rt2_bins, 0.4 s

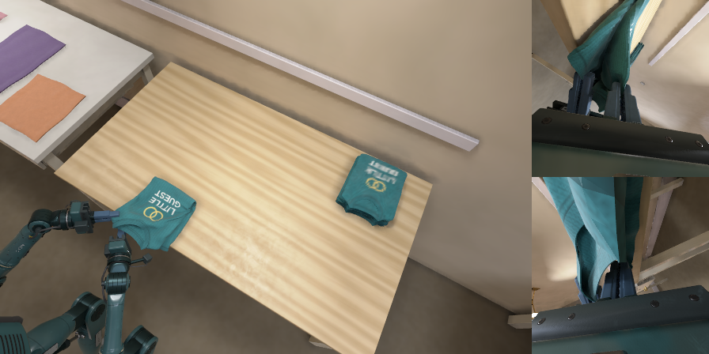R 490 33 822, 74 64 -21, -26 -2 -97, 2. L 501 44 877, 62 -75 -24, 38 1 93, 4. Base. Camera 414 -539 1844, 42 19 -89, 47 -88 3

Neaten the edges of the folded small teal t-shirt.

0 125 122 131 128 128 128 255 128 128 128 128 128 128 252 128 128 128
